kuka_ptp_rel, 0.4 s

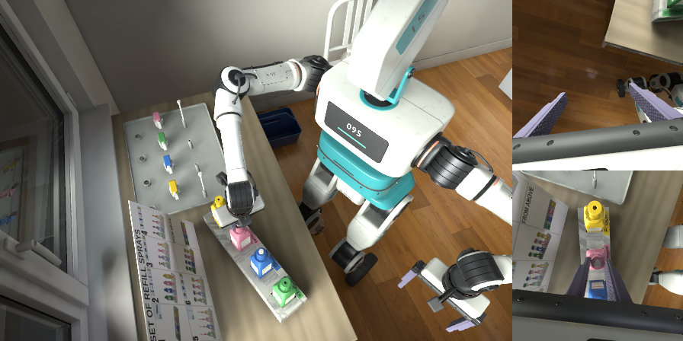R joints 111 11 -117 77 -67 86 -17, 494 -95 203, -7 -19 -98, -97 26 2, 30. L joints 121 94 -103 126 -81 106 -147, 300 410 253, 0 0 -100, 0 -100 0, 128. Torso joints 346. Base. Camera 743 298 1168, -36 -43 -83, -75 66 -2

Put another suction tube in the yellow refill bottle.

R: PTP_REL {A1 2.87, A2 2.57, A3 1.12, A4 1.45, A5 1.39, A6 2.70, A7 0.30}
L: PTP_REL {A1 0.02, A2 -0.11, A3 0.02, A4 0.06, A5 0.06, A6 0.02, A7 0.17}
